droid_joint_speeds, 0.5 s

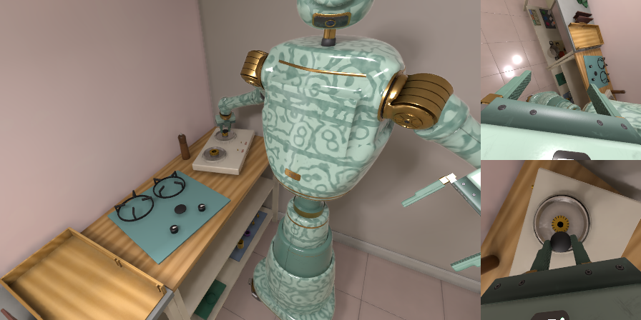R joints -53 19 63 75 61 -66 -110, -171 -695 115, -16 -31 -94, -89 46 0, 37. L joints -35 45 67 139 -108 105 -27, 260 368 464, 53 -52 -67, -31 -85 41, 110. Torso joints 492. Base. Camera 686 335 842, -56 -59 -58, -70 71 -6

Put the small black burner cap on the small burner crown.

[0.01, 0.03, 0.01, -0.09, 0.03, 0.04, -0.07, 1.00, 0.00, 0.00, 0.00, 0.00, 0.00, 0.00, 0.00, 0.00, 0.000, 0.000, 0.000, 0.000]
